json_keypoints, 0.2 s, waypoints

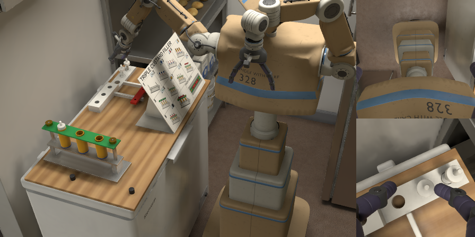R -143 -786 141, -25 -48 -84, -88 47 -1, 45, tips 0 -31 146, 0 30 146. L 284 -10 434, 0 0 -100, 0 -100 0, 126, tips 0 75 146, 0 -74 147. Base. Camera 1638 288 1390, -72 -31 -63, -36 93 -5
{"right": {"points": [-112.7, -728.6, 241.3, -114.6, -801.7, 140.8, -171.7, -770.9, 140.4], "thumb": [0.0, -31.1, 146.0], "index": [0.0, 30.3, 146.4]}, "left": {"points": [284.3, -10.0, 554.2, 283.9, -82.8, 434.0, 283.9, 63.3, 434.4], "thumb": [0.0, 74.6, 146.0], "index": [0.0, -74.1, 146.5]}, "base": [0.0, 0.0, 0.000]}

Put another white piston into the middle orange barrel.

{"right": {"points": [-130.3, -726.4, 236.8, -135.1, -800.1, 136.6, -192.0, -766.8, 136.5], "thumb": [0.0, -31.3, 145.6], "index": [0.0, 30.8, 146.0]}, "left": {"points": [284.0, -10.4, 554.3, 283.8, -83.2, 434.2, 283.8, 62.9, 434.5]}, "base": [-0.1, -0.2, 0.000]}
